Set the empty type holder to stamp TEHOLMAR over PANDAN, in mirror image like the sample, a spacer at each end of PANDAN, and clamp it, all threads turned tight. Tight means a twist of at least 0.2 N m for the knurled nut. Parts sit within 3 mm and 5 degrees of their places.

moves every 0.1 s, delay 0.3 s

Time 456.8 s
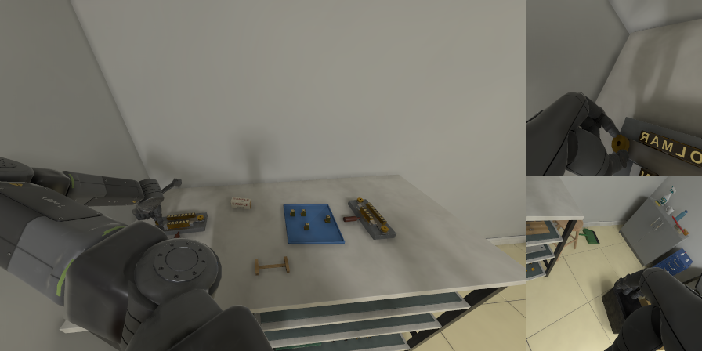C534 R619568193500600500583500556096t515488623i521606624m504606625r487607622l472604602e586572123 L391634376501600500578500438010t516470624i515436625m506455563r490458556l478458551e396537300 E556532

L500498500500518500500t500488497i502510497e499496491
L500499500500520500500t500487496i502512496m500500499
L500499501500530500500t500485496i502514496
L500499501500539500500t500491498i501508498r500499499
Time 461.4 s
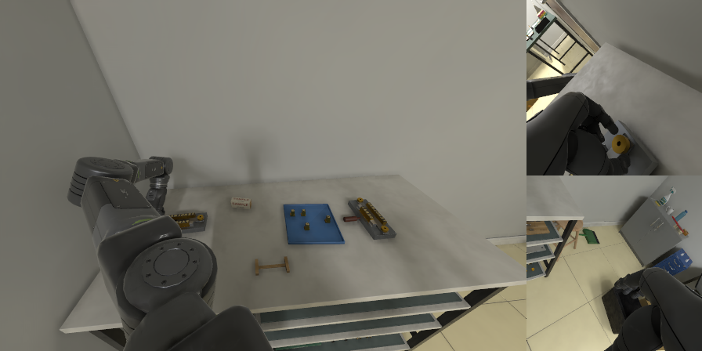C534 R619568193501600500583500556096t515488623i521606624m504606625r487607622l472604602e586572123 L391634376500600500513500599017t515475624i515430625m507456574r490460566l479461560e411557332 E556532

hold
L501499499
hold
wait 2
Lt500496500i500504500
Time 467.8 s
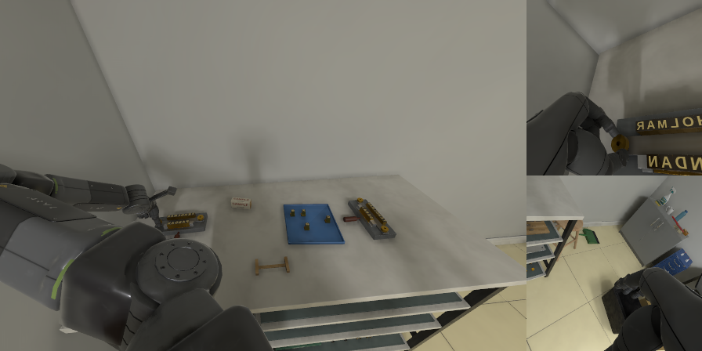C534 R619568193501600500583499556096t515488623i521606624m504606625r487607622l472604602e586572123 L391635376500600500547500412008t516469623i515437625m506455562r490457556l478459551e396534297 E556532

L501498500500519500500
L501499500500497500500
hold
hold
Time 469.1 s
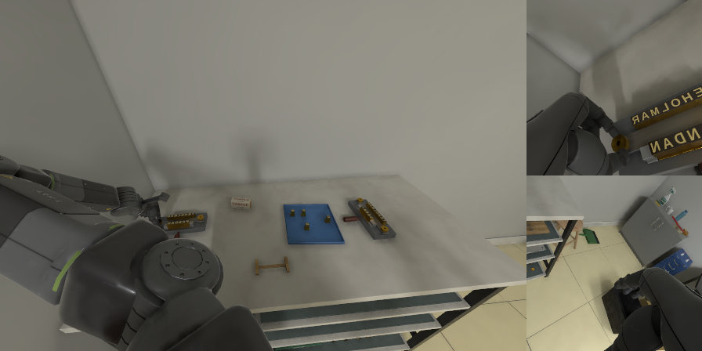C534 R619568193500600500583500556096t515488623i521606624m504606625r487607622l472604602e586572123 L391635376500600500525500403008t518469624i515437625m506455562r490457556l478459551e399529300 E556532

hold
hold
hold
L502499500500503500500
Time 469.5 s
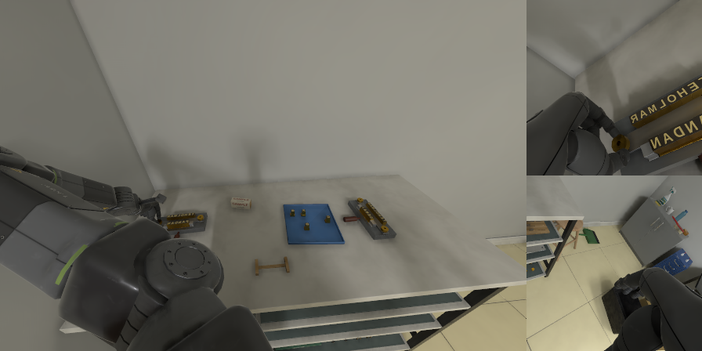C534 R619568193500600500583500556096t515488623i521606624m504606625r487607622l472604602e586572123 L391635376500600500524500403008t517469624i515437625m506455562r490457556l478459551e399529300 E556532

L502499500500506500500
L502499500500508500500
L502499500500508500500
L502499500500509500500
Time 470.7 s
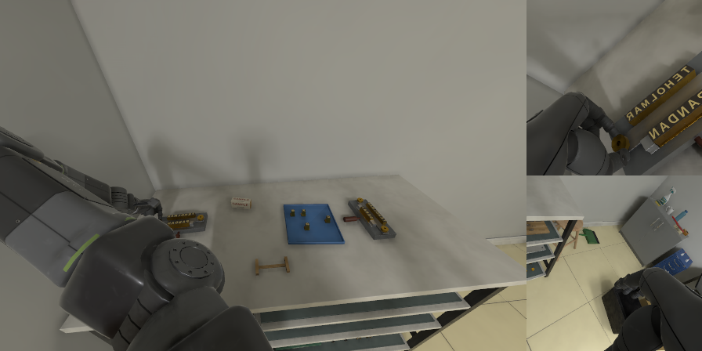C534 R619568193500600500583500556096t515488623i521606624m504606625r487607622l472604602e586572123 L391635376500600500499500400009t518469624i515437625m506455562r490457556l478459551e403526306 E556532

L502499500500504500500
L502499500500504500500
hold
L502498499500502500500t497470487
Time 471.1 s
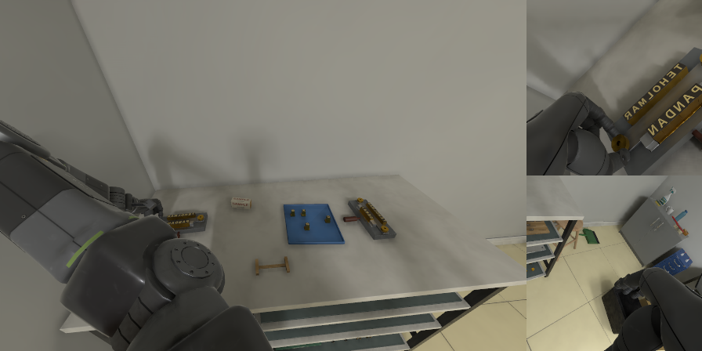C534 R619568193501600500583500556096t515488623i521606624m504606625r487607622l472604602e586572123 L391635376500600500493500400009t518469624i515437625m506455562r490457556l478459551e403526307 E556532

hold
hold
hold
L501497500500500500500t497477491i504525490
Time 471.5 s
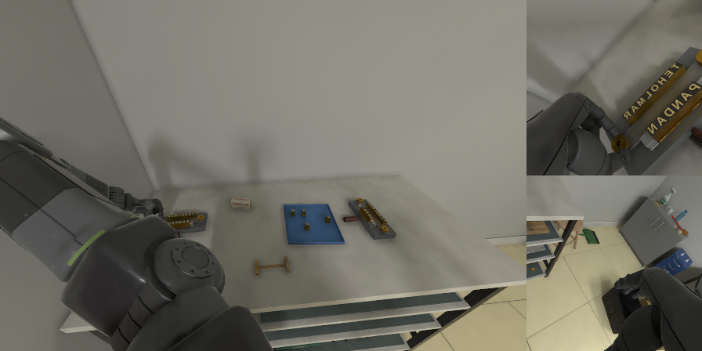C534 R619568193501600500583500556096t515488623i521606624m504606625r487607622l472604602e586572123 L391635376500600500490500400009t518469624i515437625m506455562r490457556l478459551e403526308 E556532

L501496500500497500500t499492498i502509498
L501494500500490500500t500501500i500499500
L501493500500482500500t500501500i500499500
L501494500500473501500t500501500i500499500
L501496499500465501500t500502500i500498500e483515470
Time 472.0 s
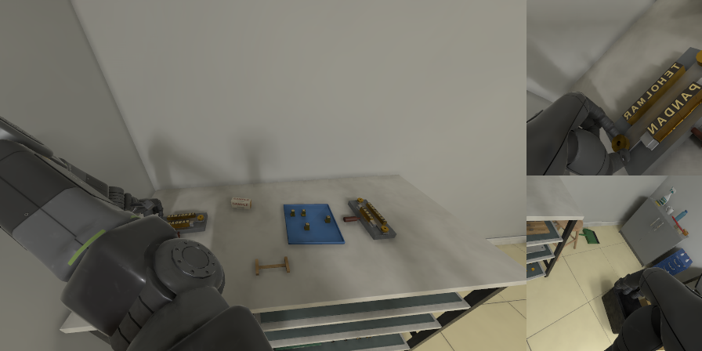C534 R619568193501600500583500556096t515488623i521606624m504606625r487607622l472604602e586572123 L391634376500600500493500400010t518470624i515436626m506455562r490457556l478459551e403525307 E556532

L501498499500459500500t499505500i500496500m500500502r500502502l500501502
L501499500500457500500t498504500i500496500m500501507r500501504l501503503
L501500500500458501500t498503500m500501505l501502505
L501501501500463501500m500501507r500501506l500501503
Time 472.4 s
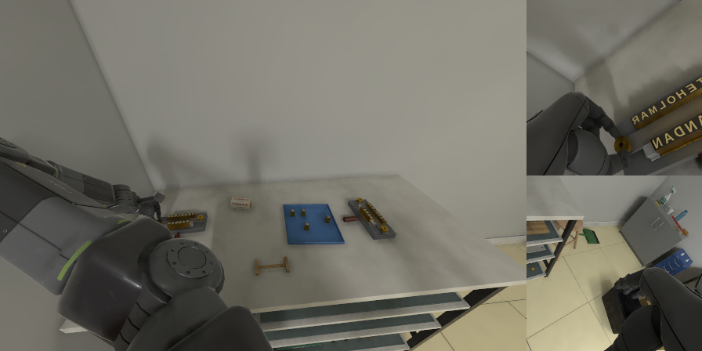C534 R619568193500600500583500556096t515488623i521606624m504606625r487607622l472604602e586572123 L391633376500600500532500405013t518472624i515434626m506455562r490457556l478459551e398530298 E556532

L501504500500472501500m500499504r500501505l500500502
L501506500499481500500r500501505l500500502
L500505500499490500500m500500502r500500502
Lm500500502r500500502l501500502
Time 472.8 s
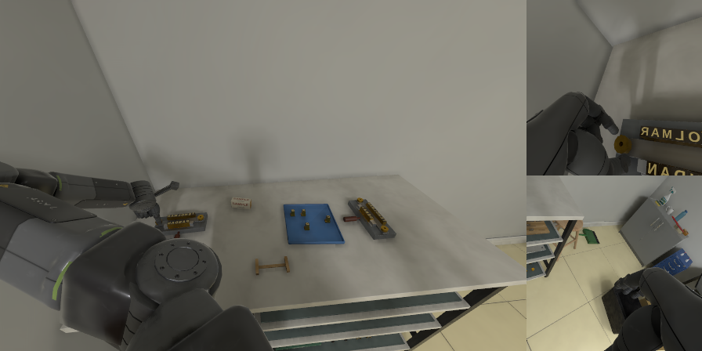C534 R619568193500600500583500556096t515488623i521606624m504606625r487607622l472604602e586572123 L391633376500600501579500438017t516476624i515431626m506456570r490460563l478461556e396537300 E556532

Lr500500501l501500502
Lm500500502
hold
Lt500496500i500506500m500501501l500500501
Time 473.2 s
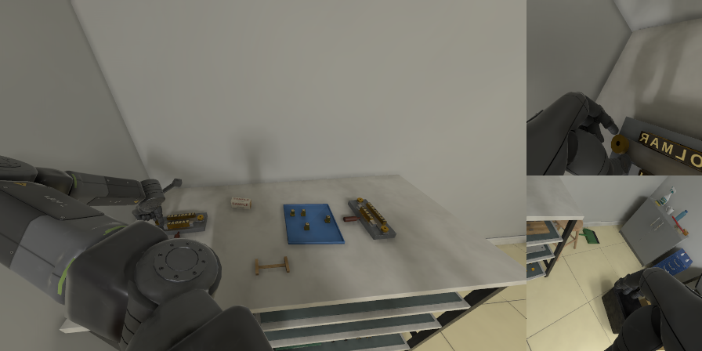C534 R619568193500600500583499556096t515488623i521606624m504606625r487607622l472604602e586572123 L391635376500600500584500445018t516476624i515431626m506456573r490460566l479461559e396538302 E556532

L502499500500500501500
Li500506499
Lt499497500i500506499
L501499500500502500500t499497500i500502499
L501499500500504500500t500496500i500501500
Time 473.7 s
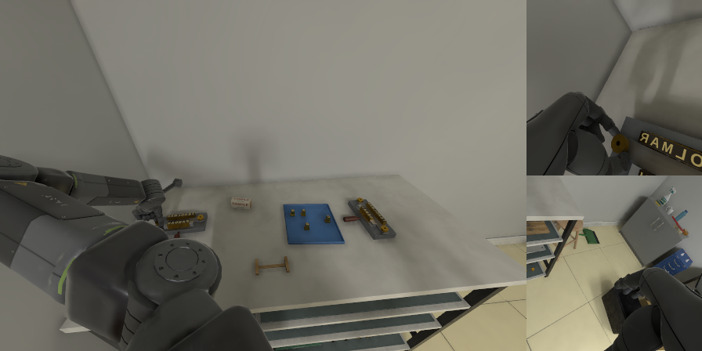C534 R619568193500600500583500556096t515488623i521606624m504606625r487607622l472604602e586572123 L391635376499600500584500445011t516472624i515435626m506457574r490460566l479461560e397538303 E556532

L501499500500506500500t501490497i502512496m500500499r500500499l500500499e498501494
L501499500500507500500t502478492i504524491m500500497r500500497l501500497
L501499500500506500500t503469486i506533484
Li506532485m500500497r500500497l501499497
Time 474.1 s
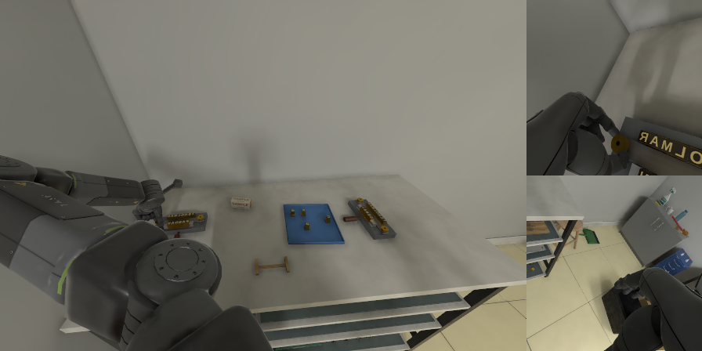C534 R619568193500600500583500556096t515488623i521606624m504606625r487607622l472604602e586572123 L391635376500600500581500442009t516470624i515436625m506457574r490460566l479461560e396537302 E556532

Lt502470487i506532485m500500497r500500497l501499497
Lm500500497r500500497
L502498501500501500500m500500497r500500497l500500498
hold
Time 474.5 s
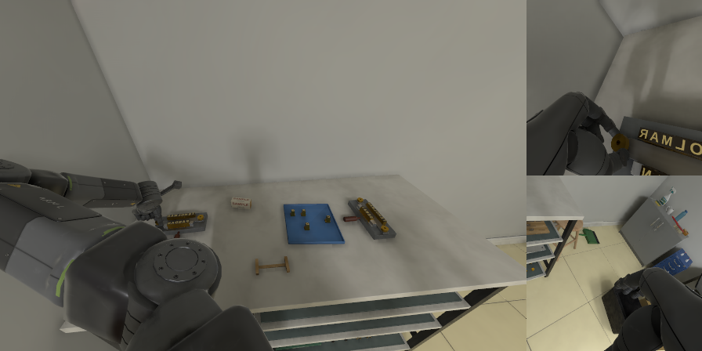C534 R619568193501600500583499556096t515488623i521606624m504606625r487607622l472604602e586572123 L391635376499600500578500438007t517469624i516437625m506456570r490460562l479460556e396537301 E556532

Lm500500497r500499497l500500498
hold
L501499500500503500500m500500497r500499498l500499498
L501499500500506500500
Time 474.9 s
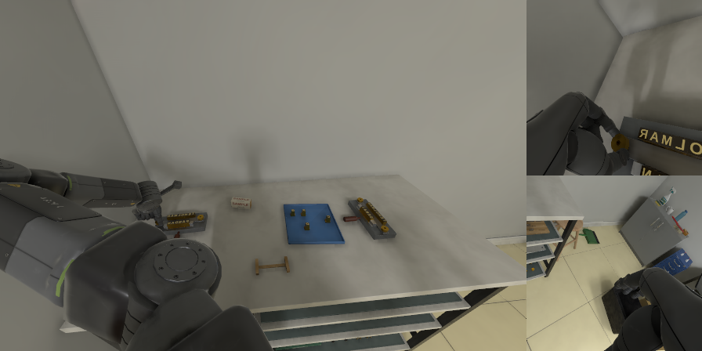C534 R619568193501600500583499556096t515488623i521606624m504606625r487607622l472604602e586572123 L391635376499600500578500437007t517469624i516437625m507456567r490460559l479460553e396537301 E556532

L501498500500507500500t501470487m500499498r500499498
L501498500500507500500
L501499500500507500500
L501499500500507500500r499498499l500499499
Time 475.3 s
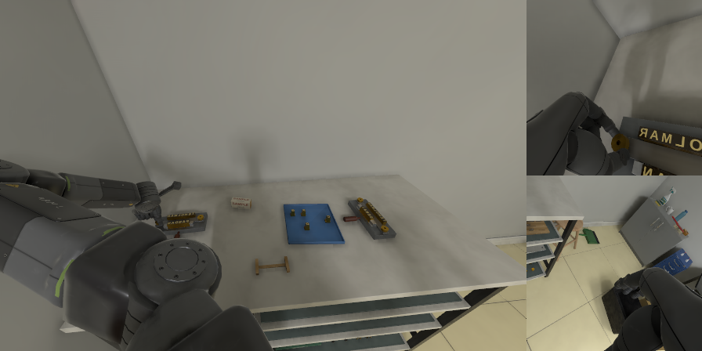C534 R619568193500600500583500556096t515488623i521606624m504606625r487607622l472604602e586572123 L391635376500600500574500433007t518469624i515437625m507456564r490459557l478459552e396537300 E556532

L501498500500507500500
L501498501500508500500
L502499501500508500500t497470487
L502498501500508500500
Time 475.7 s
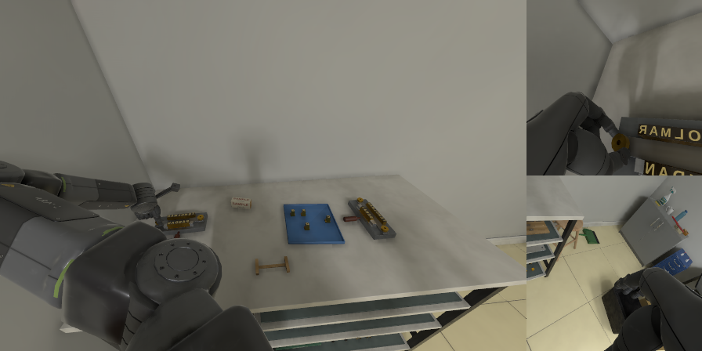C534 R619568193500600500583500556096t515488623i521606624m504606625r487607622l472604602e586572123 L391635376499600500568500426008t519469624i515437625m507455563r490457556l478458551e396536299 E556532

L502498501500507500500
L502499501500507500500
hold
hold
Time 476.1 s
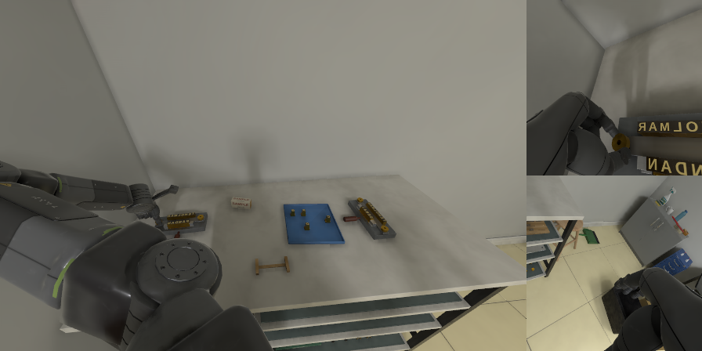C534 R619568193501600500583499556096t515488623i521606624m504606625r487607622l472604602e586572123 L391635376499600500560500420008t520469624i515437625m507455563r490457556l478458550e396535298 E556532

Lt494470487
hold
Li506533484
L502498500500503500500
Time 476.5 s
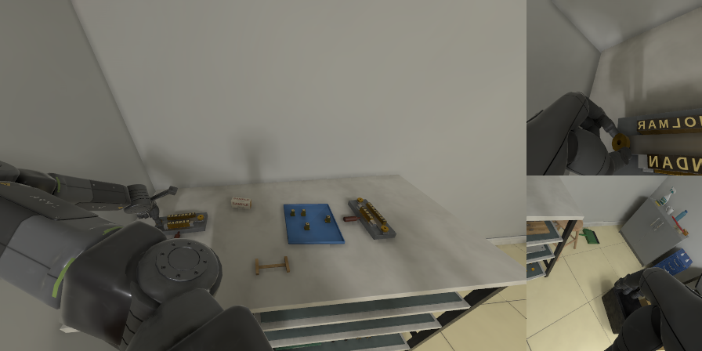C534 R619568193500600500583500556096t515488623i521606624m504606625r487607622l472604602e586572123 L391635376499600500558500418008t520469624i515437625m507455563r490457556l478458550e396534298 E556532

L501498500500505500500
L501499500500507500500
L501499500500507500500
L501498500500507500500t492470487
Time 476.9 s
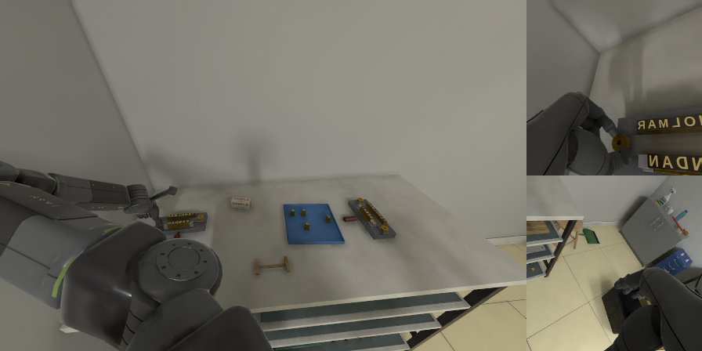C534 R619568193501600500583500556096t515488623i521606624m504606625r487607622l472604602e586572123 L391635376499600500555500417008t520469624i515437625m507455563r490457556l478458550e396534298 E556532

L501498501500507500500
L501499501500506500500
hold
hold
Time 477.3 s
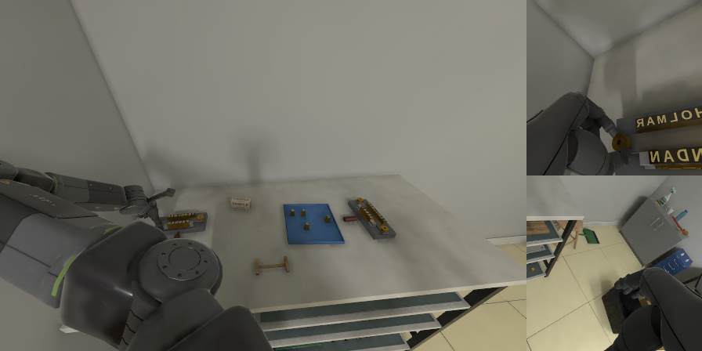C534 R619568193500600500583500556096t515488623i521606624m504606625r487607622l472604602e586572123 L391635376500600500548500412008t520469624i515437625m507455563r490457556l478458550e397533298 E556532

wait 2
L501497500t497478492i505526489
L501496500t497492498i502509498
Lt500501500i500499500
Lt499501500
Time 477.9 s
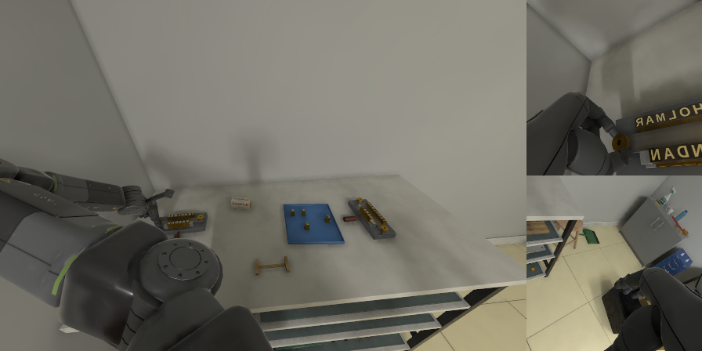C534 R619568193500600500583500556096t515488623i521606624m504606625r487607622l472604602e586572123 L391635376499600500546500411008t520469624i515437625m507455563r490457556l478458550e397532298 E556532

L502497500t499501500i500498500
Lt499502500i500498500
Lt499503500i500497500
hold
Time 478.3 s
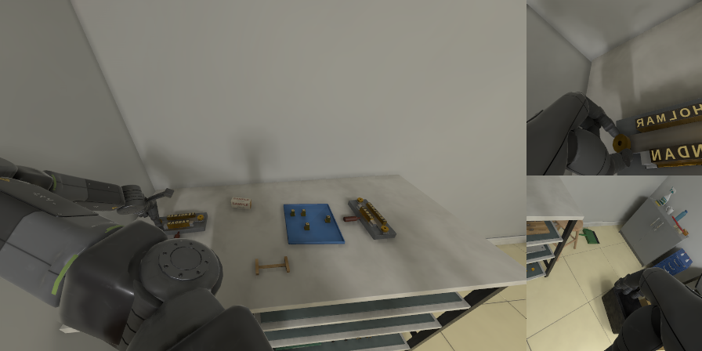C534 R619568193500600500583500556096t515488623i521606624m504606625r487607622l472604602e586572123 L391634376499600500546500411012t521472624i515435626m507455563r490457556l478458550e397532298 E556532

Lt499502500i500499500m500500502r500501501l500501501
Lt497501500m500501506r500501502l501503503
Lt496501500i500499500m500502507r500502506l500501504e498502496
L501495500m500502505r500501504l501501503
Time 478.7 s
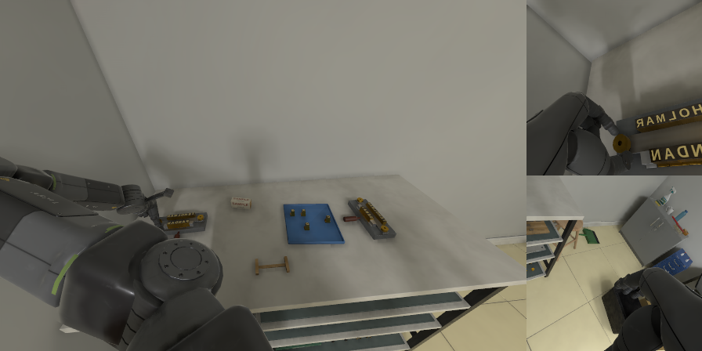C534 R619568193500600500583500556096t515488623i521606624m504606625r487607622l472604602e586572123 L391634376500600500545500411016t520474624i515432626m507456564r490457556l478459551e397532298 E556532

L501490500t498501500m500501504r500501506l501500506
L503484501500498500500r500501505l501501504
L507482501500495500500m500500502l500500504
L514486502500486500500t499500500m500499502l500500502
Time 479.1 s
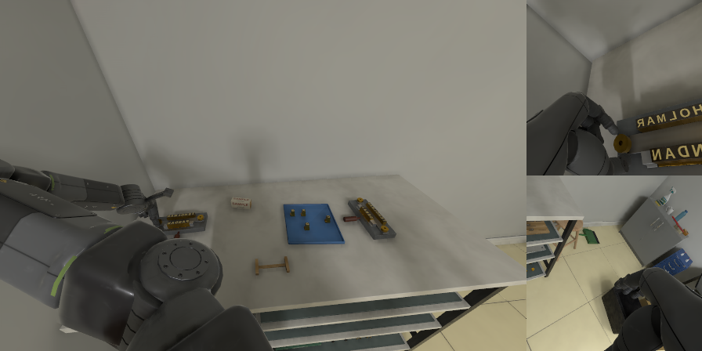C534 R619568193501600500583499556096t515488623i521606624m504606625r487607622l472604602e586572123 L391632376500600500545500411016t516475624i515431626m507458570r490459561l479461555e397531297 E556532

L521492502500477500500r500500501
L529497504500467500500
L535499506500462500500m499499501
L538500506500458501500e507519540
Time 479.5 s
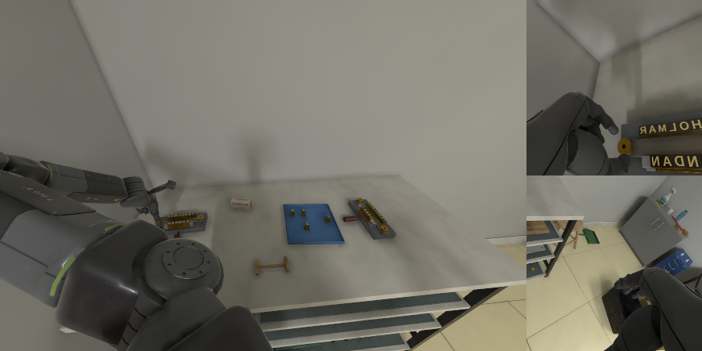C534 R619568193500600500583500556096t515488623i521606624m504606625r487607622l472604602e586572123 L395627376500600500560500420017t515476624i515431626m507457573r490460565l478461559e398529298 E556532

L539500506500457501500e510522544
L538500505500457500500m500500501e514524545
L538500505500457500500e518525545
L538501505500457500500e520526542
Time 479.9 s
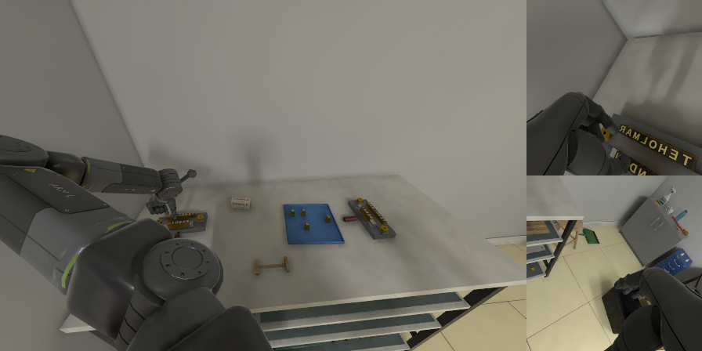C534 R619568193500600500583500556096t515488623i521606624m504606625r487607622l472604602e586572123 L409627378499600500593501463017t515476624i515431626m506457574r490460566l478461560e401536311 E556532

L538501505500458500500e522528540
L535504504499461500500
L529506504499467500500
L520506503500477500500
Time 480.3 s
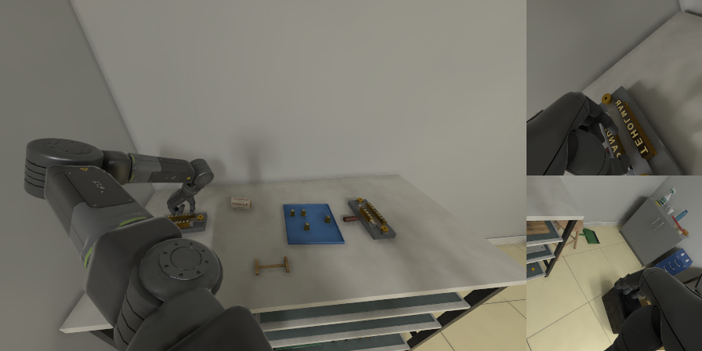C534 R619568193500600500583500556096t515488623i521606624m504606625r487607622l472604602e586572123 L423628380500600501598500520017t515476624i515431626m506457574r490460566l478461560e408546328 E556532

L512504502500487500500
L506502500500494500500
hold
hold
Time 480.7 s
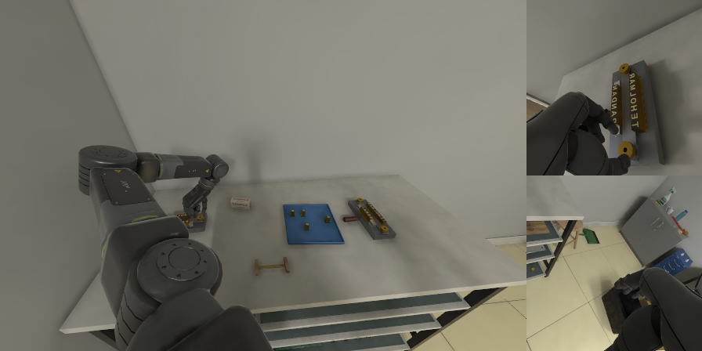C534 R619568193500600500583500556096t515488623i521606624m504606625r487607622l472604602e586573123 L432630381500600500585500552017t515476624i515431626m506457574r490460566l478461560e414552336 E556532

hold
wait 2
L501502501
L501505501
L501508500
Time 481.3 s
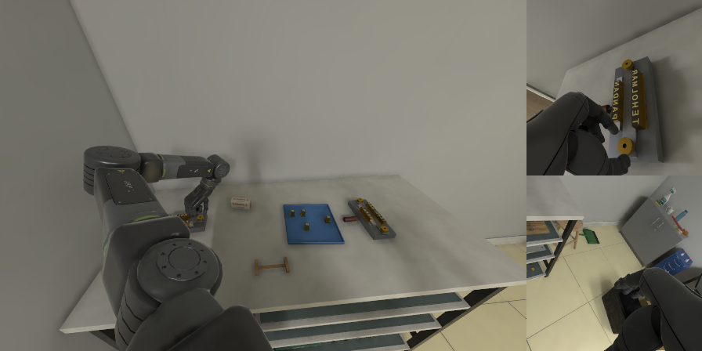C534 R619568193500600500583500556096t515488623i521606624m504606625r487607622l472604602e586573123 L432630381500600500585500553017t515476624i515431626m506457574r490460566l478461560e415552336 E556532

L501509500501500500500
L501507500
L501504500
L501501500
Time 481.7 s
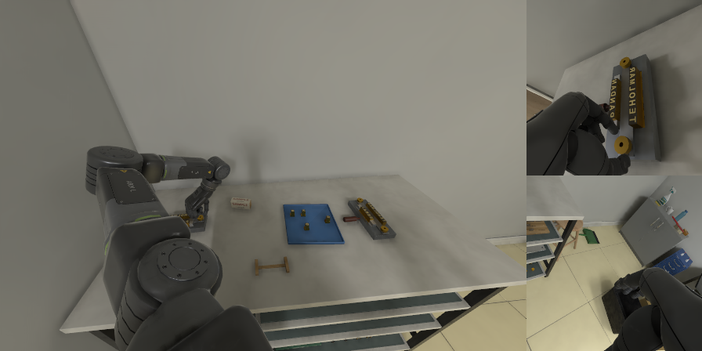C534 R619568193500600500583500556096t515488623i521606624m504606625r487607622l472604602e586573123 L432634381500600500585500553017t515476624i515431626m506457574r490460566l478461560e416552337 E556532

hold
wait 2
L501498500499500499500
hold
L501499500
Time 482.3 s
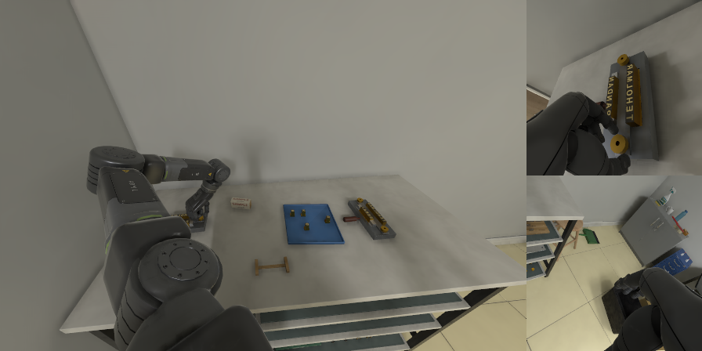C534 R619568193500600500583500556096t515488623i521606624m504606625r487607622l472604602e586573123 L432635381500600501585500553017t515476624i515431626m506457574r490460566l478461560e416553337 E556532

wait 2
Lt500495500i500506500
hold
Li500506500
L501499500500501501500t500496500i500502500
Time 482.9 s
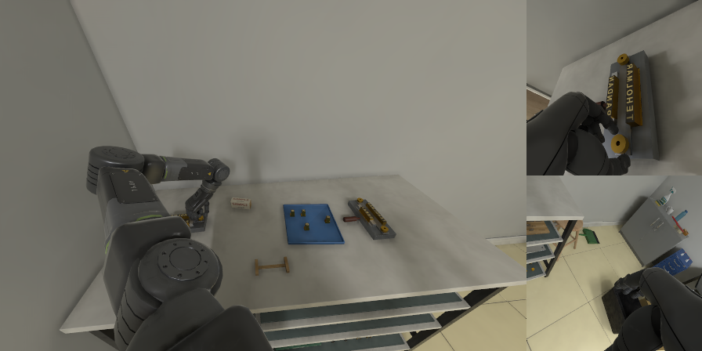C534 R619568193500600500583500556096t515488623i521606624m504606625r487607622l472604602e586573123 L432635381501600500585500553017t515475624i515431626m506457574r490460566l478461560e416553337 E556532

L501499500500503500500t500494499i501508498
L502499500500505500500t501482494i503520493m500500497r500500498l500500498
L501499500500506500500t503471488i506531486r500500497l501500497
L501499500500507500500t503469486i506533484m500500497
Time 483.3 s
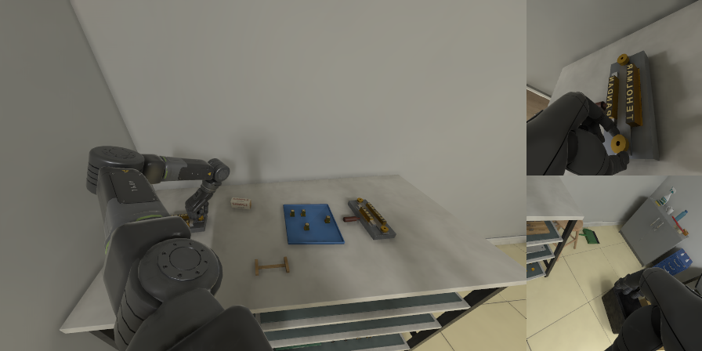C534 R619568193500600500583500556096t515488623i521606624m504606625r487607622l472604602e586573123 L432635381500600500585500553011t515471625i515435626m506457574r490460566l478461560e416553337 E556532

L501498500500505500500t504469486m500500497r500500497l501499497
Lm500500497r500500497
Lm500500497l500500498
Li506533484m500500497r500500497l500500498
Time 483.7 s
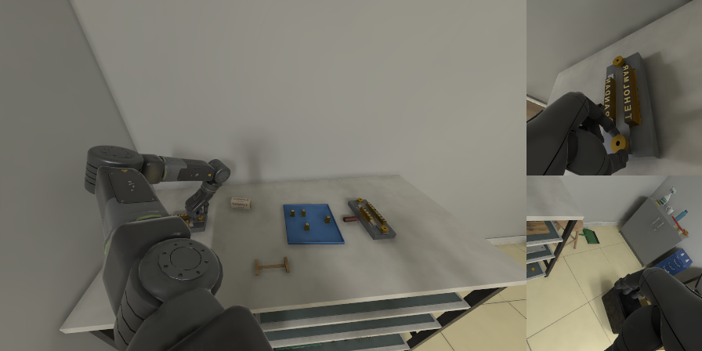C534 R619568193500600500583500556096t515488623i521606624m504606625r487607622l472604602e586573123 L432635381501600499589500545007t515469624i515437625m506457571r490460563l479461557e415552337 E556532

hold
L501499500500502500500m500500497r500499497l500499498
L501499500500504500500
L501498500500509500500m500500497r500499498l500499498
L501498500500514500500
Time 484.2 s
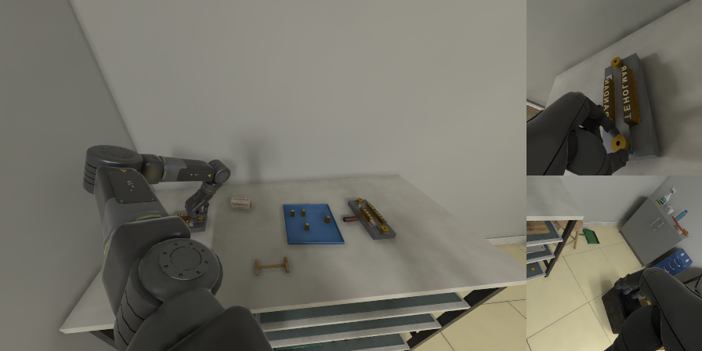C534 R619568193501600500583500556096t515488623i521606624m504606625r487607622l472604602e586572123 L432635381500600499590500545007t516469624i515437625m506456567r490460559l479460554e415552337 E556532

L501499500500518500500
L501499500501519500500t501469487m500499499r500499499l500499499
L501498500501520500500e492497491
L501498500500520500500
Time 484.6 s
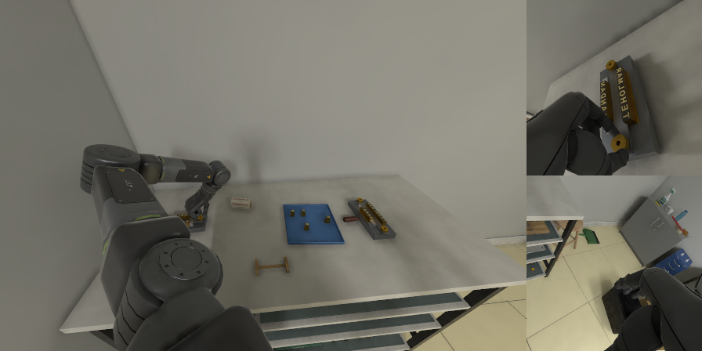C534 R619568193500600500583500556096t515488623i521606624m504606625r487607622l472604602e586573123 L432635381500600499595500531007t517469624i515437625m506456564r490459557l478459551e414550335 E556532

L501499501500519500500
L501499500500519500500
L501498500500519500500
L501498500500520500500
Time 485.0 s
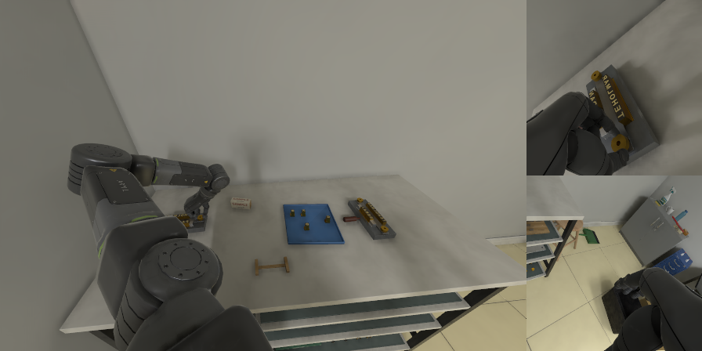C534 R619568193500600500583500556096t515488623i521606624m504606625r487607622l472604602e586572123 L432635381500600500600500505008t516469624i515438625m506456563r490458556l478458551e411548332 E556532

L501499500500520500500
L501499500500520500500
L501498500500519500500
L501498500500519500500
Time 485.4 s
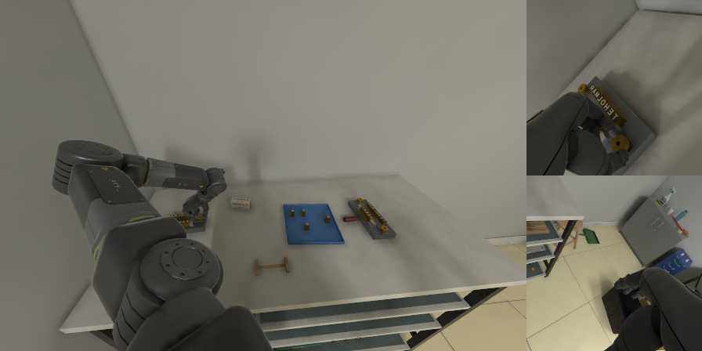C534 R619568193500600500583500556096t515488623i521606624m504606625r487607622l472604602e586572123 L432635381500600500597500475008t516469624i515438625m506456563r490458556l478458551e409545329 E556532

L501499500500519500500
L501499500500519500500e492494487
L501498500500520500500
L501498500501520500500
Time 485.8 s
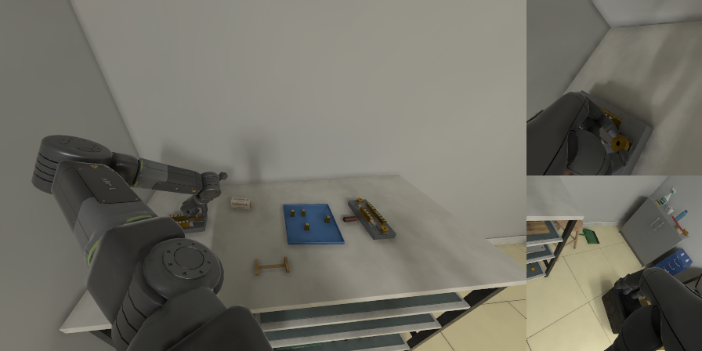C534 R619568193500600500583500556096t515488623i521606624m504606625r487607622l472604602e586572123 L432635381500600499589500453008t516469624i515438625m506456563r490458556l478458551e407541325 E556532

L501498500500519500500
L501498500500519500500
L501499500500519500500
L501498500500519499500
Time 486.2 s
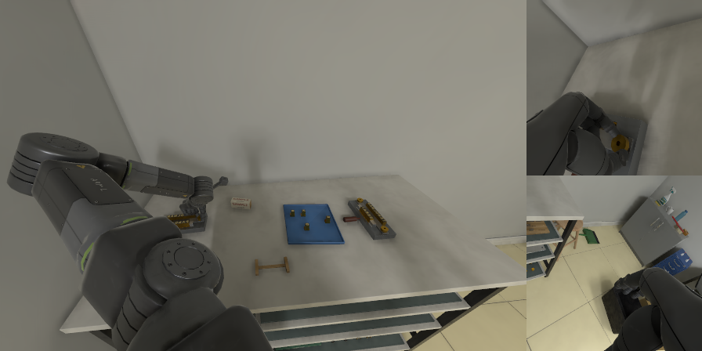C534 R619568193501600500583500556096t515488623i521606624m504606625r487607622l472604602e586572123 L432635381500600500571500429008t516469624i515438625m506456563r490458556l478458551e405538320 E556532

L501498500500519499500
L501498500500520500500
L501498500500520500500
L501498500500519500500
